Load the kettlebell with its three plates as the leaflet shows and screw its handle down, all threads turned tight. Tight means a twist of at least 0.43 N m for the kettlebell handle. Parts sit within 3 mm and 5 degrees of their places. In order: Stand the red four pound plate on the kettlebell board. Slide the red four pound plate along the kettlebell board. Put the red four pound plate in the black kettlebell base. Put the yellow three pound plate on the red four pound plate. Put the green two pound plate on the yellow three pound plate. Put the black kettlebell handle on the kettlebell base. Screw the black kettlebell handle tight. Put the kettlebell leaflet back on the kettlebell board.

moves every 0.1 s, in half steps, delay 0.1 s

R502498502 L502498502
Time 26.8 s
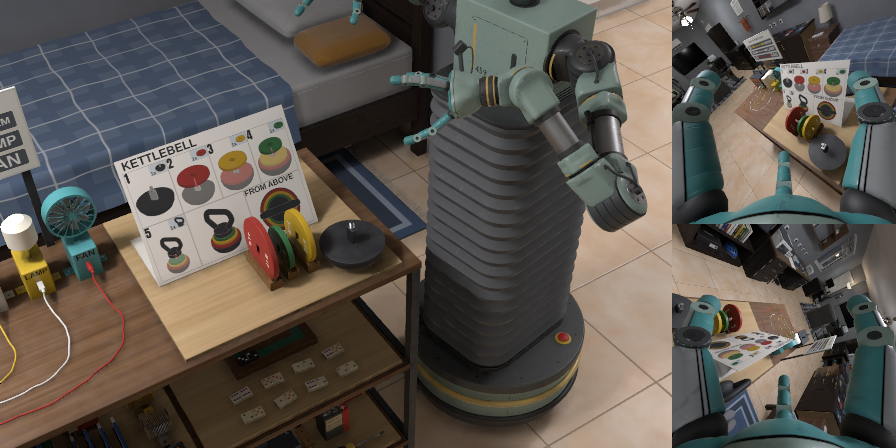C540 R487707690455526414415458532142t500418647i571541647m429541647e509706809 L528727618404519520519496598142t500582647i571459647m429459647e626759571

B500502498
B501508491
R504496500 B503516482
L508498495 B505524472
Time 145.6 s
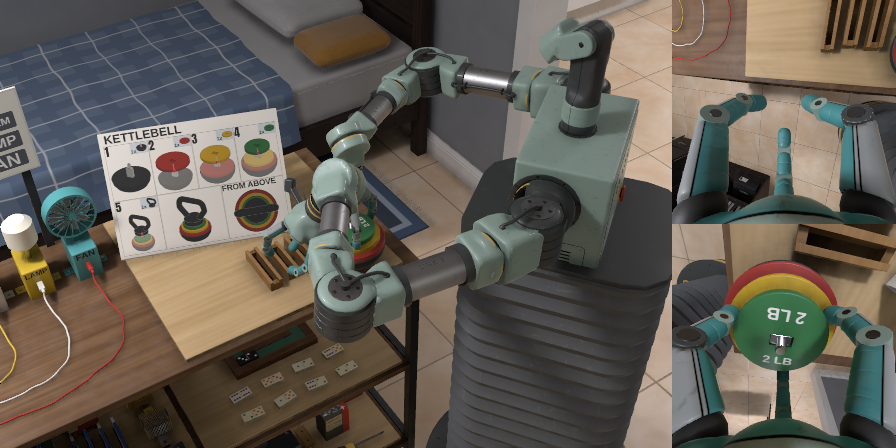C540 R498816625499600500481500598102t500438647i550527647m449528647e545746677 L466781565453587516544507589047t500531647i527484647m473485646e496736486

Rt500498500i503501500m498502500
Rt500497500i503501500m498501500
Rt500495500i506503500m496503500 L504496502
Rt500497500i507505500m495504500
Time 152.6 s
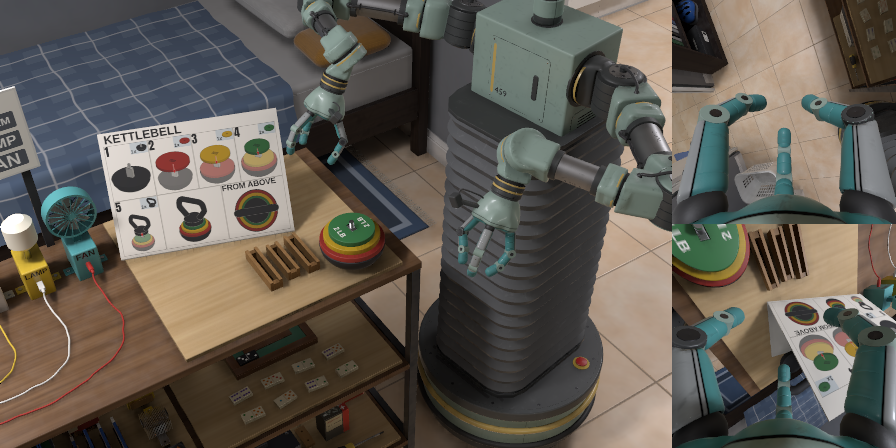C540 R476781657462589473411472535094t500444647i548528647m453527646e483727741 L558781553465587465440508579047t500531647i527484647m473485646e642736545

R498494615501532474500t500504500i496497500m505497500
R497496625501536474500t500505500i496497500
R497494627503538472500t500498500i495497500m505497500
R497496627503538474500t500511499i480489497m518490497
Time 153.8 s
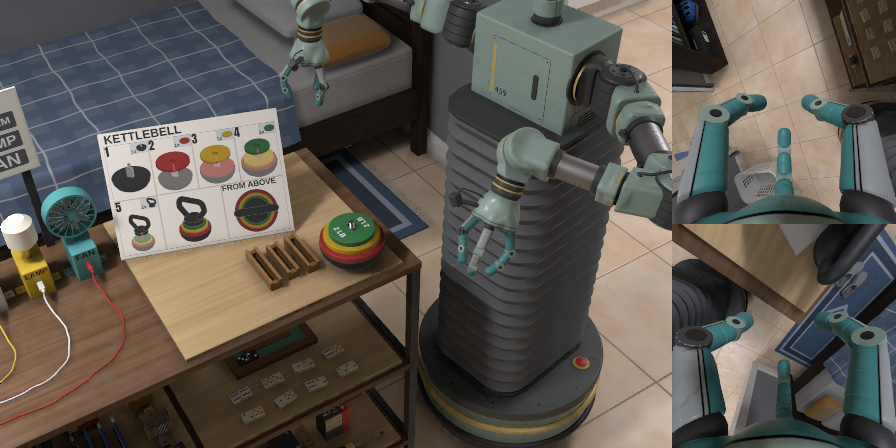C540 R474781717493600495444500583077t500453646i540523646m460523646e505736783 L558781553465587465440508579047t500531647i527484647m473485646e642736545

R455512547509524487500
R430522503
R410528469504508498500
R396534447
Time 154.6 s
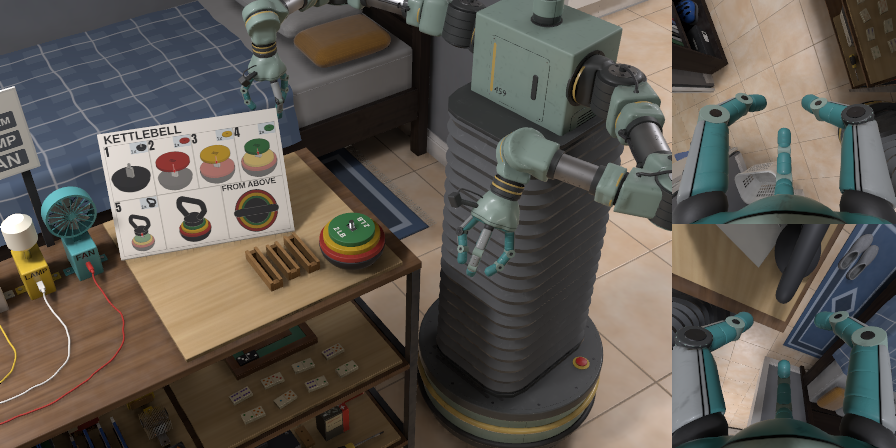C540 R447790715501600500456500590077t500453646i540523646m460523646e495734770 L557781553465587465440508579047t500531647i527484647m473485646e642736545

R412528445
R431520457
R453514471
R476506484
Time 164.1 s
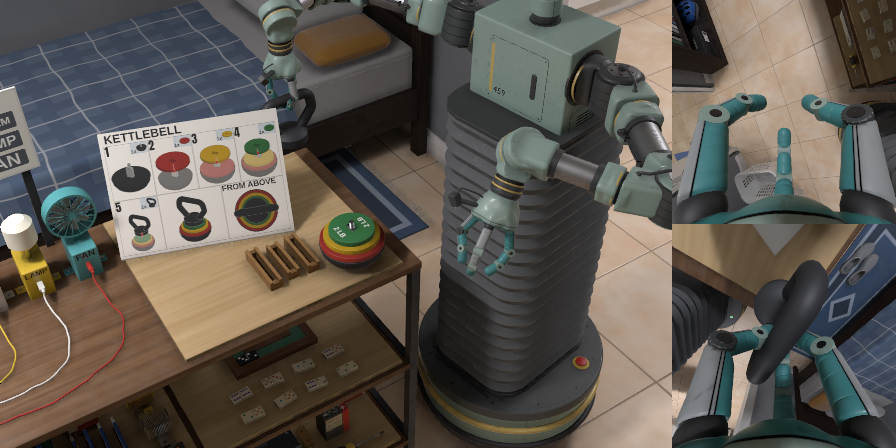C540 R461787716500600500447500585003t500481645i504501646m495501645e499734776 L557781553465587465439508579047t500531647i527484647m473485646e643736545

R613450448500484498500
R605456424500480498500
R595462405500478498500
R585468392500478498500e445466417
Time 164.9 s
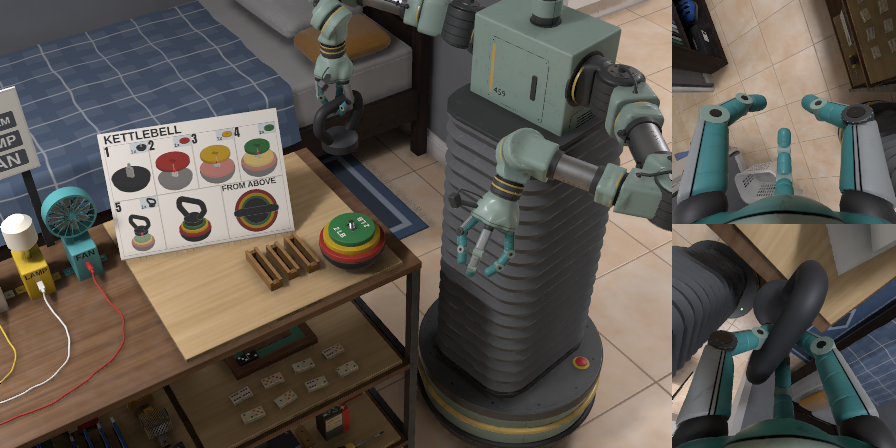C540 R492779692500600501430500572003t500481645i504500646m495501645e491729762 L557781553465587465439508579047t500531647i527484647m473485646e642736545

R526480365498478498500e456478356
R515482362498478500500e466480353
R507482360498476500500e477482356
R503482361498478500500e487482357
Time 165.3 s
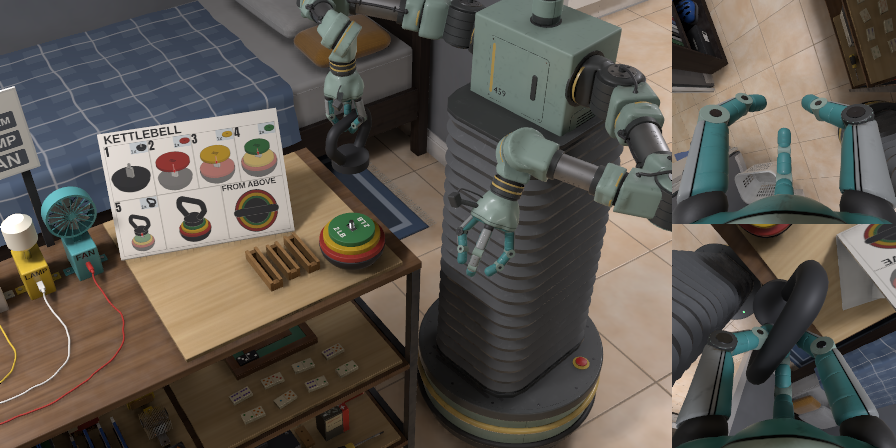C540 R497778670500600501422500562003t500481645i504500646m495501645e483725739 L557781553465587465440508579047t500531647i527484647m473485646e642736545

R504484365498478498500e496486364
R505486373498480498500e503490373
R504490383498484498500e509492380
R503494395498486500500e513496394
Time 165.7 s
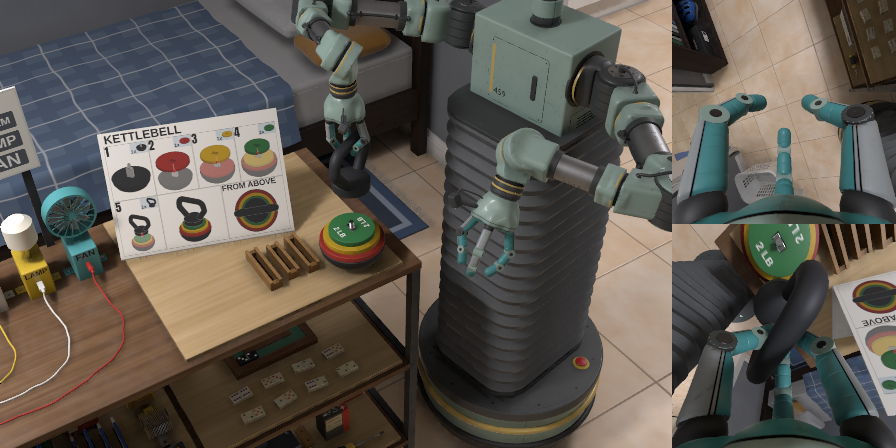C540 R497778647501600501414500552003t500481645i504500646m495501645e481723716 L557781553465587465440508579047t500531647i527484647m473485646e642736545

R502496409498490500500e515498410
R502496427498492498500e514502426
R502494445e512502444
R502492466e510500461
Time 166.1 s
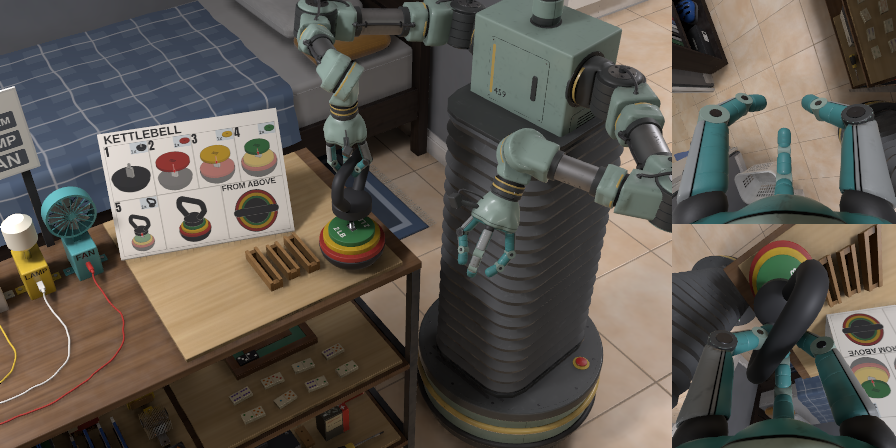C540 R497780631501600501411500546003t500481645i504500646m495501645e483723700 L558781553465587465439508579047t500531647i527484647m473485646e642736545

R502488482e507498473
R501486494e505494487
Re503496492
hold
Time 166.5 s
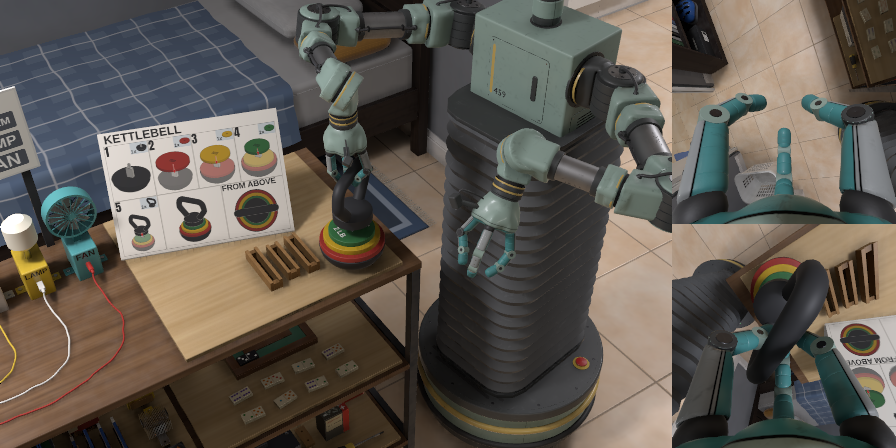C540 R497782626502600501411501545003t500481645i504500646m495501645e484724695 L558781553465587465440508579047t500531647i527484647m473485646e643736545

hold
hold
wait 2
R505482506
hold
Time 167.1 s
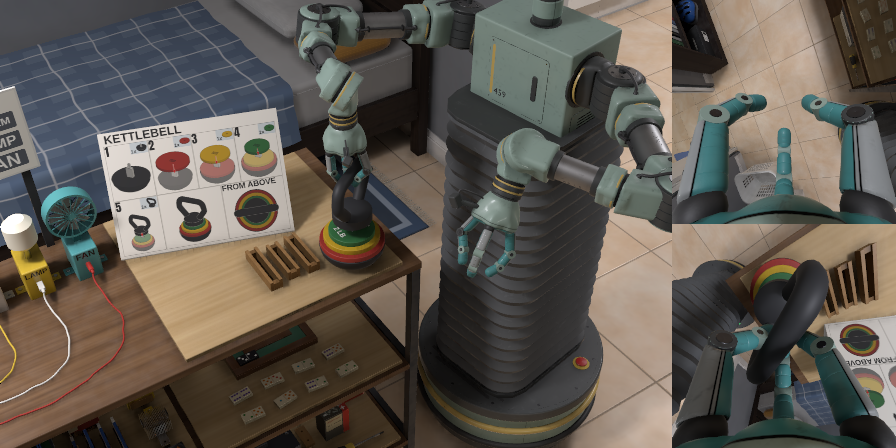C540 R497782625501600501411501545003t500481645i504500646m495501645e484724695 L558781553465587465439508579047t500531647i527484647m473485646e643736545

hold
hold
R502482504
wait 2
R502484504
R500484504
R498488504
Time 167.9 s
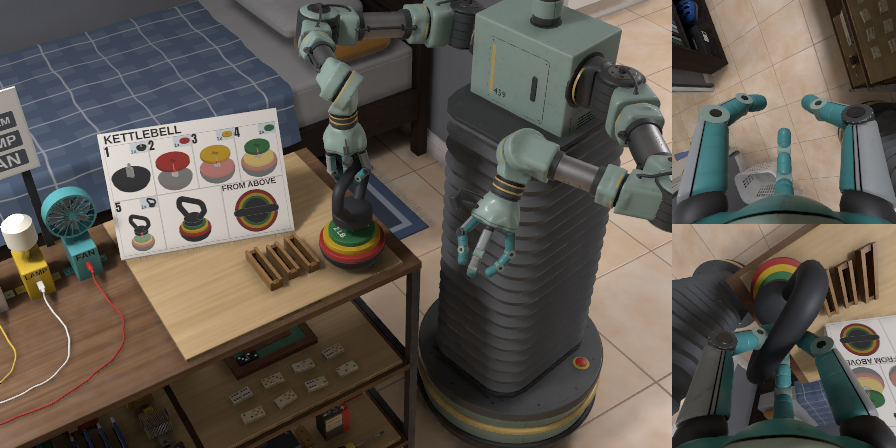C540 R497782626501600501411501545003t500481645i504500646m495501645e484724696 L558781553465587465440508579047t500531647i527484647m473485646e643736545

R496492504
R498498504
R500500504
R502502504
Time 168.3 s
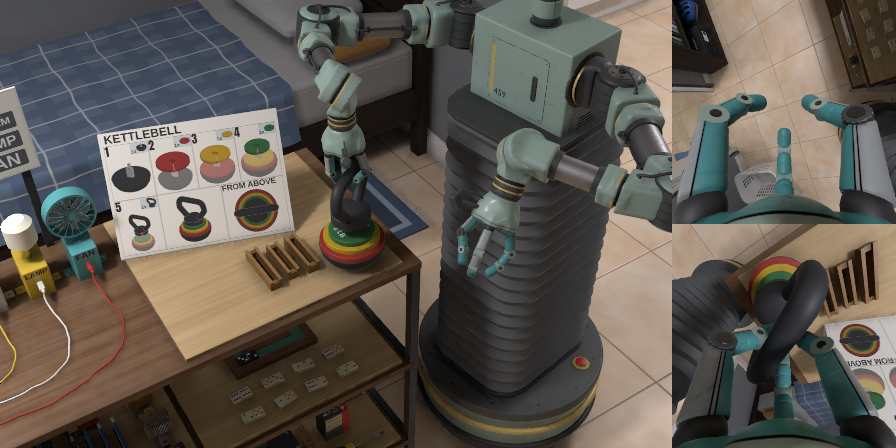C540 R496783626501600501411501545003t500481645i504500646m495501645e484725696 L558781553465587465440508579047t500531647i527484647m473485646e643736545

R502502504
R504502504
R504500504
R504496502
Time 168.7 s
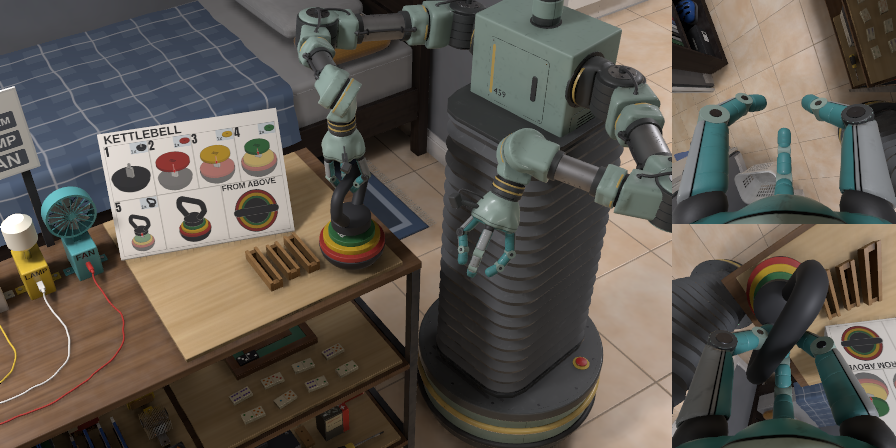C540 R496786626501600501411501545003t500481645i504500646m495501645e484727696 L558781553465587465440508579047t500531647i527484647m473485646e643736545

R502492502
hold
hold
R500486502
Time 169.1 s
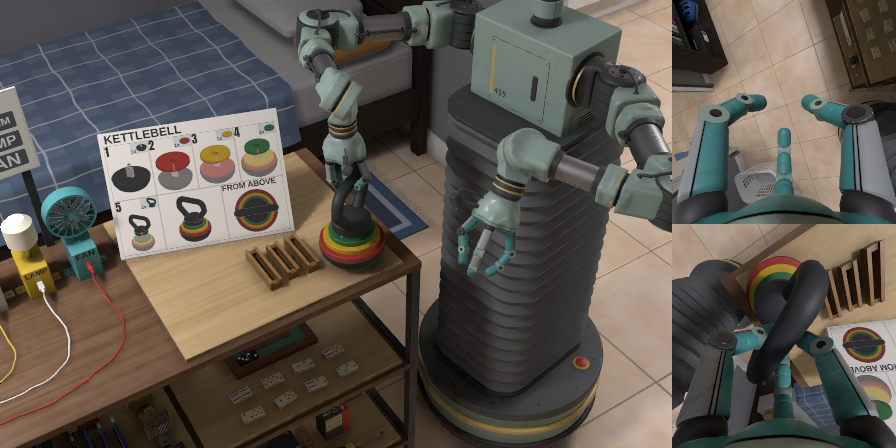C540 R497788626501600501411501545003t500481645i504500645m495501645e484728696 L558781553465587465439508579047t500531647i527484647m473485646e643736545

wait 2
R500486502500506500500
R502486504500514500500
R502486504500528500500
R502486504500538500500
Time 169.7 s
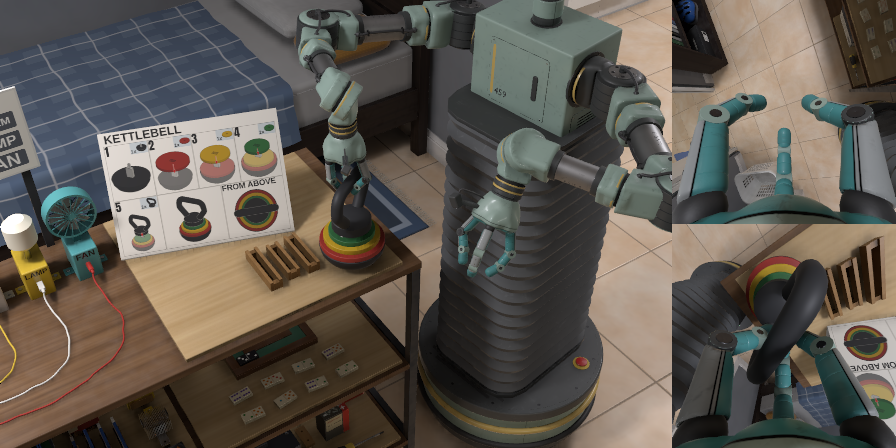C540 R497788626501600501412501548003t500481645i504500645m495501645e484728696 L558781553465587465440508579047t500531647i527484647m473485646e642736545

R502486504500544500500
R502486504500546500500
R502486504498546498500
R502486504498548498500
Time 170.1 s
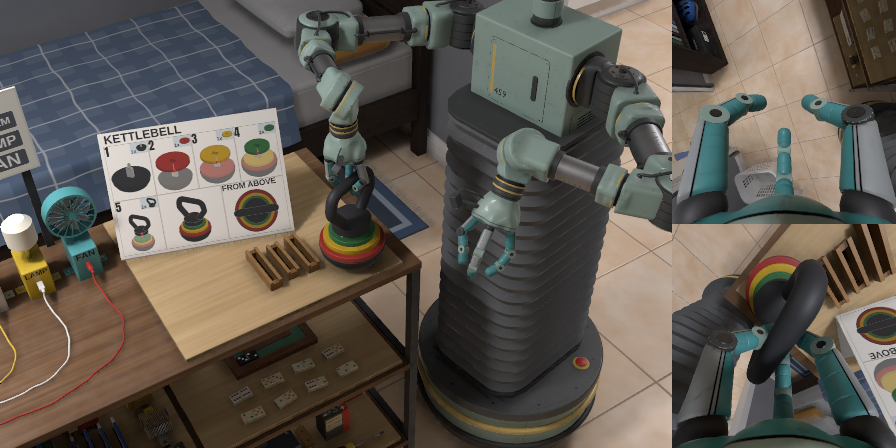C540 R497788627501600501426500568003t500481645i504500645m495501645e484729696 L558781553465587465440508579047t500531647i527484647m473485646e642736545

R502486504498548500500
R502486504500548500500
R502486502500546500500
R502486502500546500500
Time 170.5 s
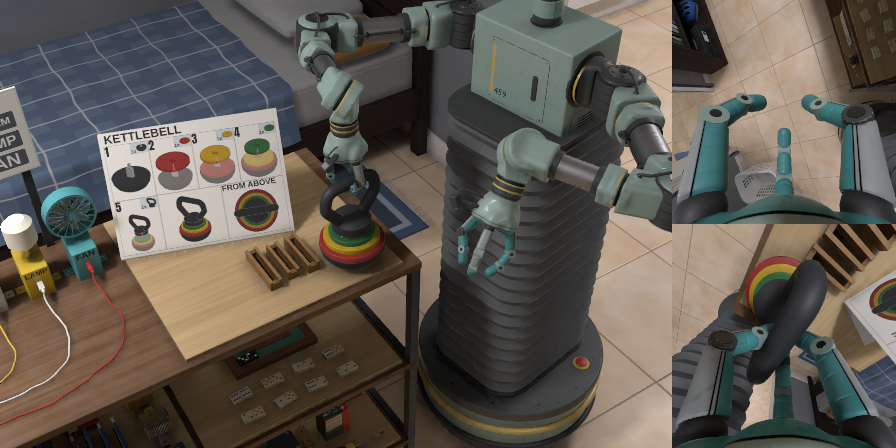C540 R497788627501600500444501583003t500481645i504500645m495501645e483731697 L558781553465587465440508579047t500531647i527484647m473485646e642736545

R502486502500546500500
R502486502500548500500
R502486502498548500500
R502486502498546500500
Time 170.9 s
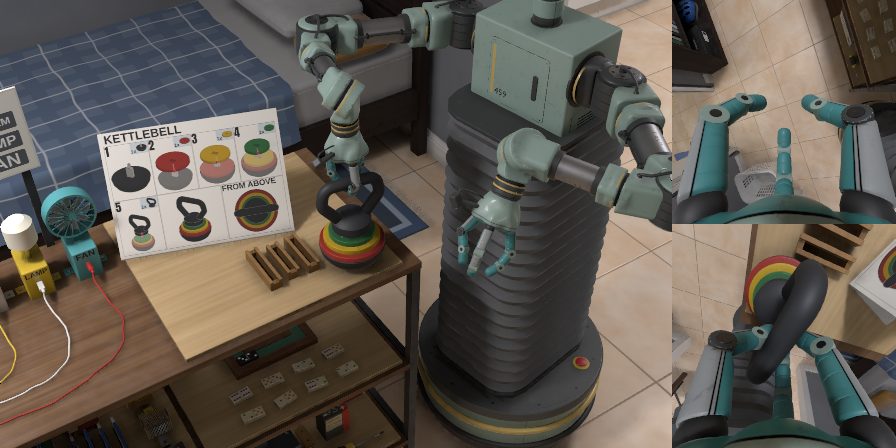C540 R498788627501600500467500594003t500481645i504500645m495501645e483732696 L558781553465587465440508579047t500531647i527484647m473485646e642736545

R502486502498540500500
R502486500500532500500
R500486500500520500500
hold
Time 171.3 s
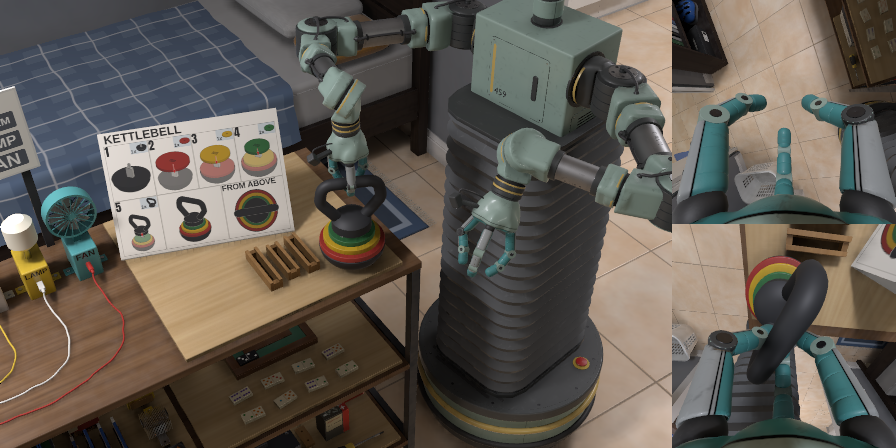C540 R498788627501600500491500600003t500482645i504500645m495501645e483733697 L558781553465587465440508579047t500531647i527484647m473485646e642736545

R498486500498504500500
hold
hold
R498500500t500520489i473486477m526486479
Rt500507497i490494494m510495494
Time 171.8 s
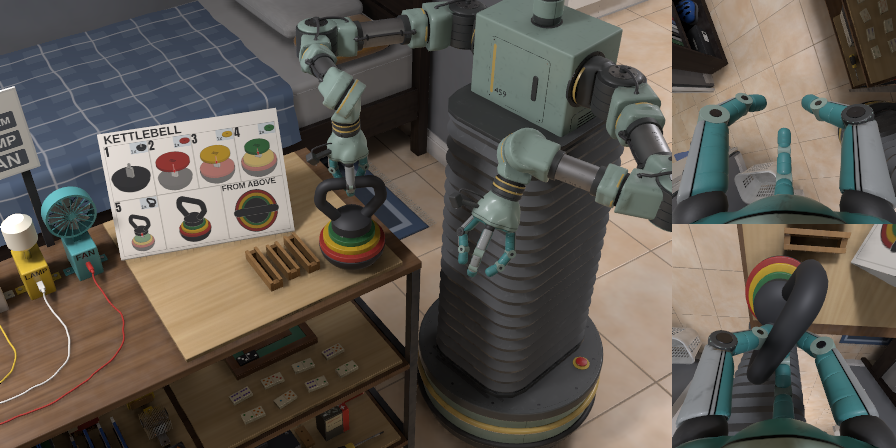C540 R498788627501600500493500600003t500482645i504500646m495501645e483734697 L558781553465587465440508579047t500531647i527484647m473485646e642736545

Rt500499500i501500500m499500500
Rt500498500i501500500m499501500
Rt500497500i502500499m498500499
Rt500496500i503500499m498500499
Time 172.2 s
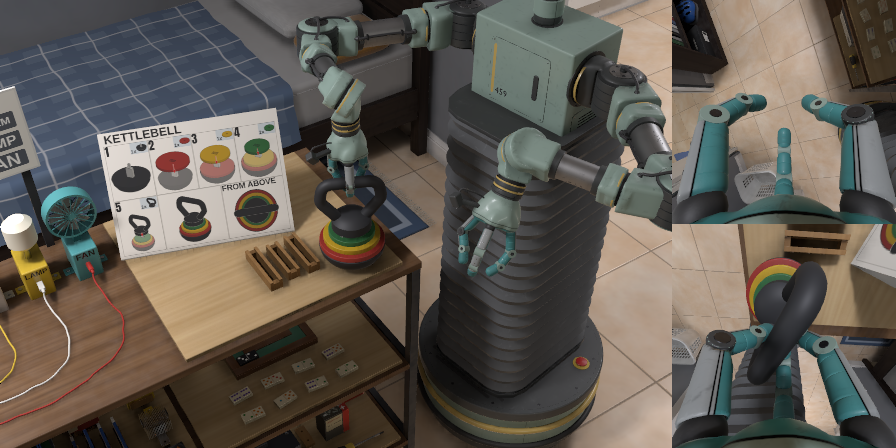C540 R498788627501600499494501600008t500479645i506503647m492504646e483734697 L558781553465587465439508579047t500531647i527484647m473485646e642736545

Rt500487501i519510499m484509500
R504500504t500479501i531517498m473515499
Rt500474501i538522497m463521497
R505502506502500500500t500483500i522513500m479512500
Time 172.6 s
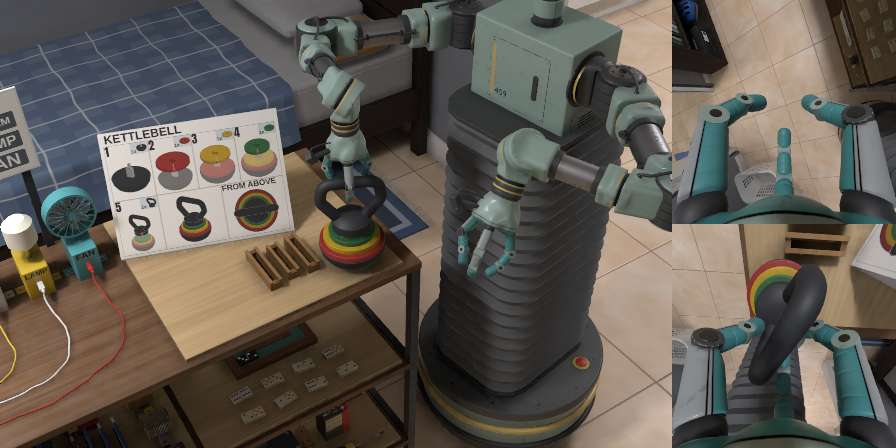C540 R498787627501600499494501600048t500462647i526514646m474514646e483734697 L558781553465587465440508579047t500531647i527484647m473485646e642736545

Rt500493500i508505501m492505501
Rt500502500i499500502
Rt500505500i497499501m503499501
Rt500504500
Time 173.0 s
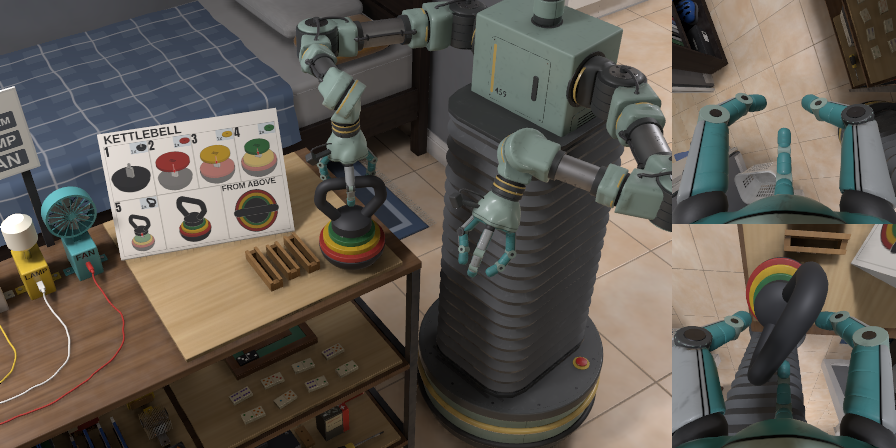C540 R498788627501600499494501600078t500452647i541523646m460523646e483734697 L558781553465587465439508579047t500531647i527484647m473485646e642736545

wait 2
R500496502498500502500
R502490504495500509500
R505482506488500519500
R511472509481500528500
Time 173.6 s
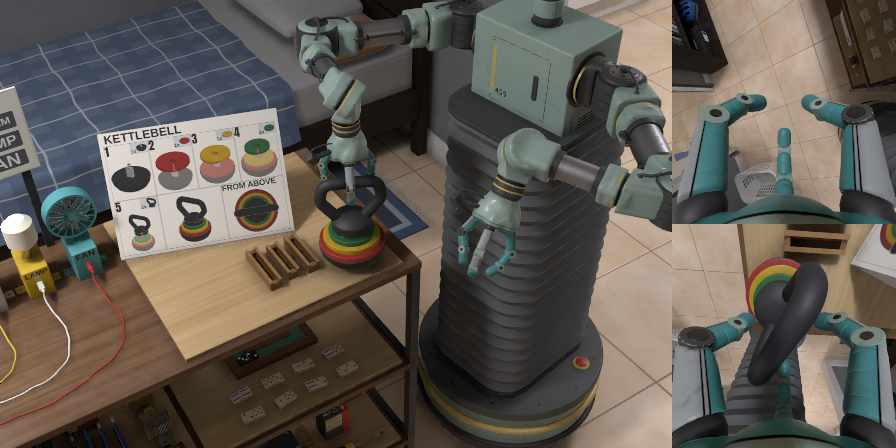C540 R498788627500600499494501600074t500455647i539523646m461522646e483734697 L558781553465587465439508579047t500531647i527484647m473485646e642736545

R513468511478500535500
R515464510476500537500
R513466513476500537500
R513468511476500537500
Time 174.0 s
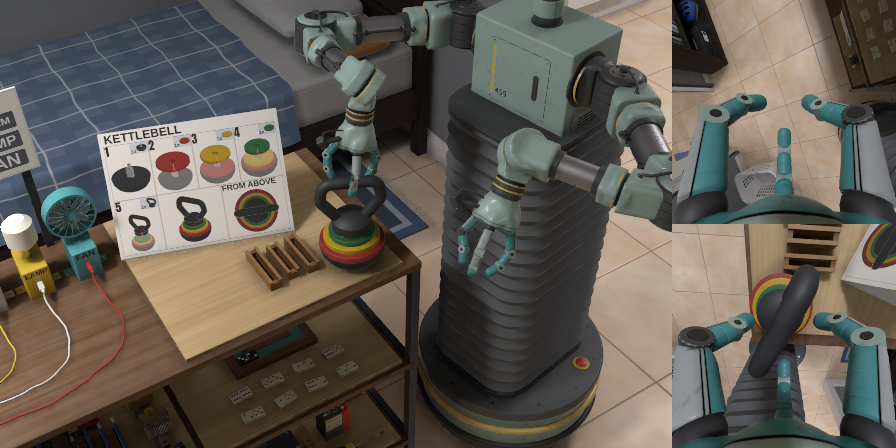C540 R499784628485598489493510599074t500455647i539523646m461522646e482731700 L558781553465587465440508579047t500531647i527484647m473485646e642736545

R515472508477500533500
R519480490484500524500
R524488465
R516494428
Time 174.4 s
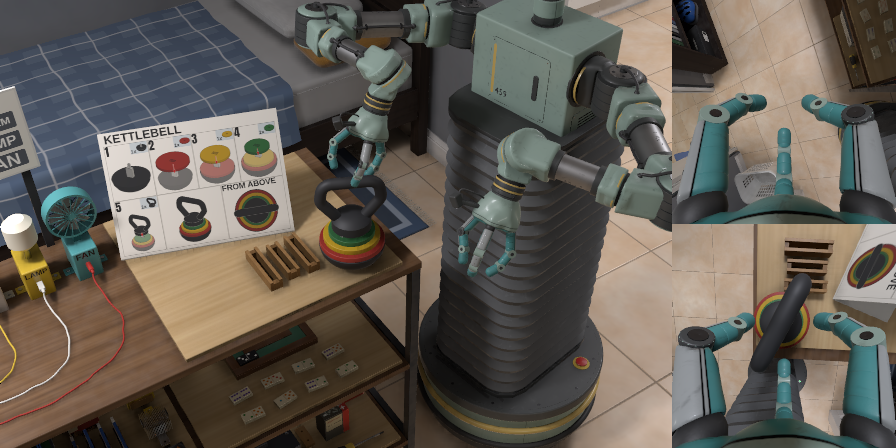C540 R501779628466591476490522597074t500455647i539523646m461522646e483727701 L558781553465587465439508579047t500531647i527484647m473485646e642736545

R499498400
R464498391
R429500403
R397500443m502493500e499520494
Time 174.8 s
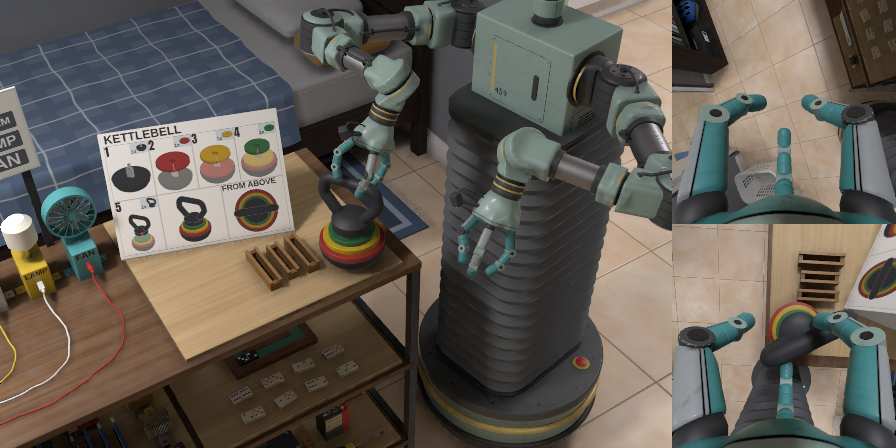C540 R503778617463590475489523597077t500455647i539523646m459528646e486726689 L558781553465587465440508579047t500531647i527484647m473485646e642736545

R382498488e487524528
R388498540m503496500
R406496580
R445498608
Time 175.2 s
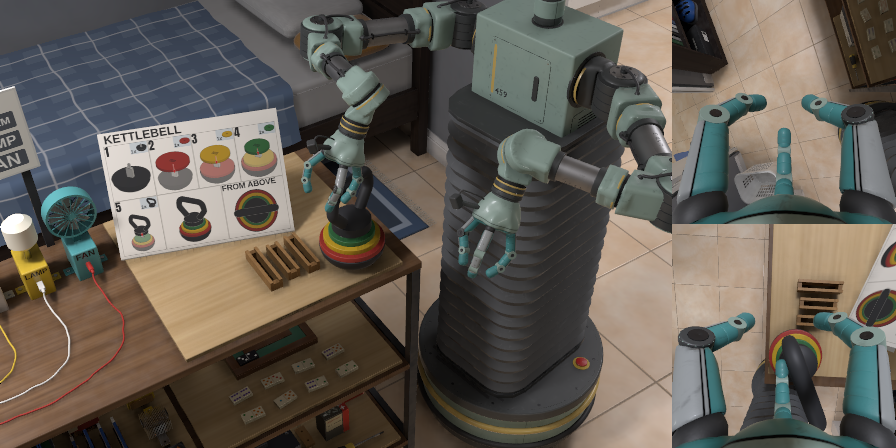C540 R484778608463590475489522597075t500455647i539523646m458520646e485729691 L558781553465587465440507579047t500531647i527484647m473485646e642736545

R487498624m505504500
R539500617m503506500
R579500596m500505500
R608498553m499503500
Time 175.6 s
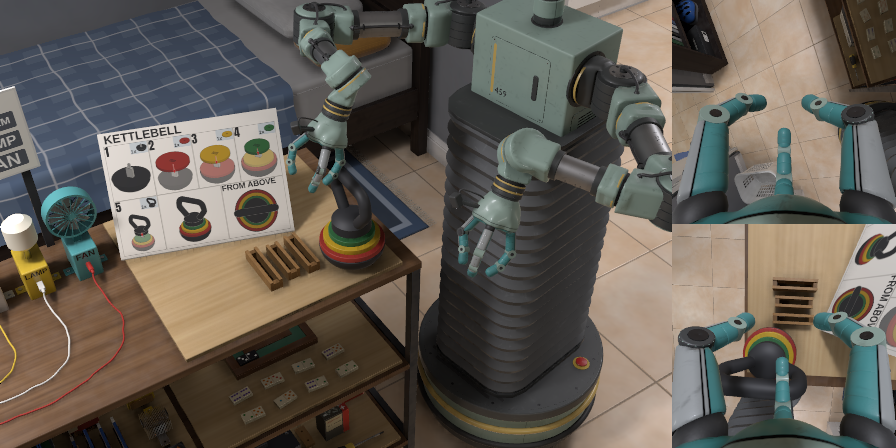C540 R479778626463589474489523597072t500455647i539523646m463519646e481730709 L558781553465587465440508579047t500531647i527484647m473485646e642736545

R622498509m498502500
R614498458
R594500420m495499500
R553500392m494499501
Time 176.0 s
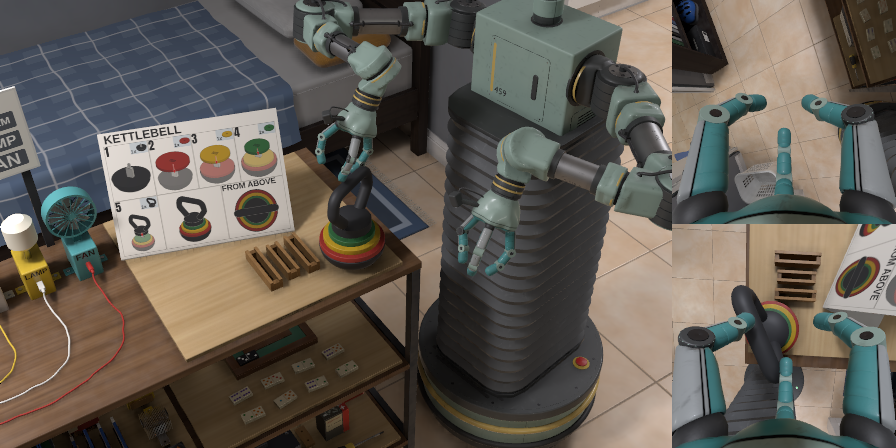C540 R494778632463589474489524597072t500455647i539523646m466523646e482727706 L558781553465587465439508579047t500531647i527484647m473485646e642736545

R509498380
R460498392m496497501
R421498416m498497500
R391498461m500497500e496522502
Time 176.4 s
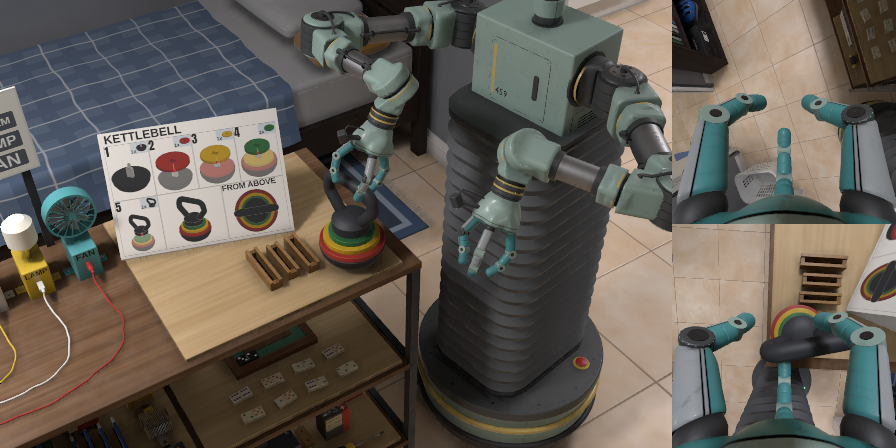C540 R501779613463590475489522597076t500455647i539523646m459524647e486727688 L558781553465587465439507579047t500531647i527484647m473485646e642736545

R380498503e484524538
R391498552m504498499
R415498590m506499499
R460496615m506499499
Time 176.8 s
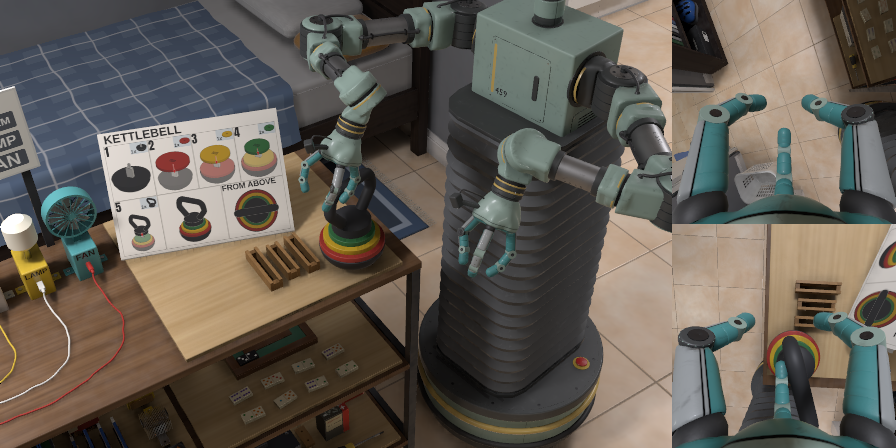C540 R485779608463590475489522597077t500455647i539523646m455521647e485729692 L558781553464587465439507579047t500531647i527484647m473485646e642736545

R501498627m505502500
R552500613m502503500
R590498585m501504501
R615498538m500504501
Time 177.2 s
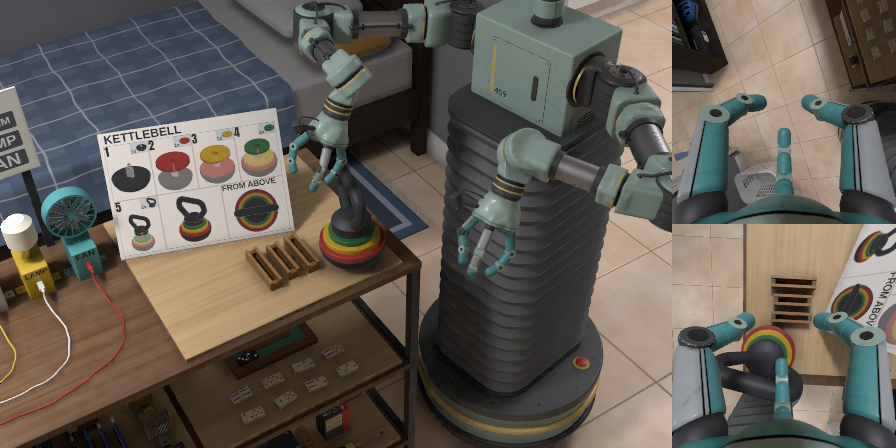C540 R480779628463589474489523597073t500455647i539523646m461519646e481730710 L558781553464587465440508579047t500531647i527484647m473485646e642736545

R622498493
R607500444m499501500
R585500409m495499500
R540498387m494498500
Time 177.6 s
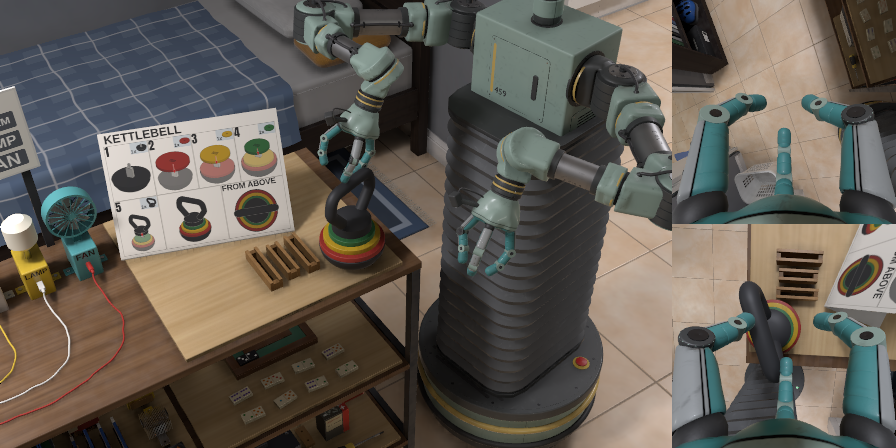C540 R497779630463589474489523597072t500455647i539523646m465524647e482728705 L558781553465587465439508579047t500531647i527484647m473485646e642736545

R497498382m495497500
R447498399m496496500e518518440
R410498427
R387498474m500498500
